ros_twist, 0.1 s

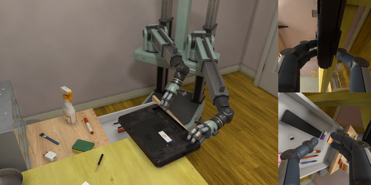R 626 159 191, 71 -11 -69, 69 -3 72, 26, tips 0 -22 146, 12 21 147, -12 21 147. L 879 384 256, 91 -40 -12, -11 4 -99, 25, tips 0 21 145, 12 -20 146, -12 -20 146. Camera 1652 529 1000, -74 -38 -55, -46 89 1

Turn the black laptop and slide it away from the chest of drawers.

right_twist: {linear: {x: 0.097, y: 0.106, z: 0.109}, angular: {x: 0.09, y: -0.42, z: 0.30}}
right_gripper: {position: 0.026}
right_thumb: {thumb_x: 0.000, thumb_y: 0.000, thumb_z: 0.000}
right_index: {index_x: 0.000, index_y: 0.000, index_z: 0.000}
right_middle: {middle_x: 0.000, middle_y: 0.000, middle_z: 0.000}
left_twist: {linear: {x: 0.000, y: 0.000, z: 0.000}, angular: {x: 0.00, y: 0.00, z: 0.00}}
left_gripper: {position: 0.009}
left_thumb: {thumb_x: 0.000, thumb_y: 0.000, thumb_z: 0.000}
left_index: {index_x: 0.000, index_y: 0.000, index_z: 0.000}
left_middle: {middle_x: 0.000, middle_y: 0.000, middle_z: 0.000}
